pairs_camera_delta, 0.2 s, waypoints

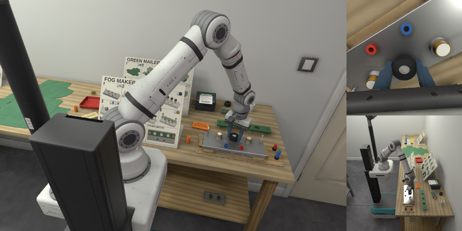R 293 101 1053, -3 82 57, -81 -36 47, 41. Base. Camera 734, 3 -82 -57

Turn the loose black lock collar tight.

position x=+1 y=+0 z=+0 rotation rx=+0.0 ry=+0.8 rz=+0.6 grip=+15 | base forward=+0 left=+0 turn_left=+0.0
